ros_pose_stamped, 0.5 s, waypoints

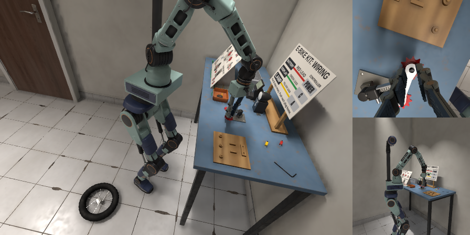R 445 69 105, 0 -1 -100, -59 -81 0, 20. Base. Camera 494 -709 662, -31 68 -66, 86 50 11
pose: {position: {x: 0.4448, y: 0.0690, z: 0.1053}, orientation: {x: 0.951, y: -0.309, z: 0.003, w: 0.003}}
gripper: {position: 0.0205}
base: {forward: 0.0000, left: 0.0000, turn_left: 0.000}

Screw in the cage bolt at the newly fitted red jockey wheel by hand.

pose: {position: {x: 0.4448, y: 0.0693, z: 0.1021}, orientation: {x: 0.985, y: 0.175, z: 0.003, w: 0.003}}
base: {forward: -0.0001, left: 0.0000, turn_left: 0.000}
